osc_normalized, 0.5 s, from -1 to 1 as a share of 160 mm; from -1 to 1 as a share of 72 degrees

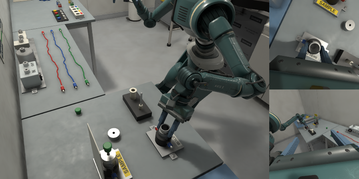R 402 -93 307, 11 98 -17, 99 -10 4, 110. L 294 588 70, 31 23 -92, 60 -80 0, 39. Base. Camera 453 1041 650, -8 -76 -65, -100 8 2

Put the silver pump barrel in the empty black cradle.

[0.000, 0.000, 0.000, 0.000, 0.000, 0.000, -1.00, -0.001, 0.002, 0.094, 0.002, -0.005, 0.000, 0.08, 0.000, 0.000, 0.000]
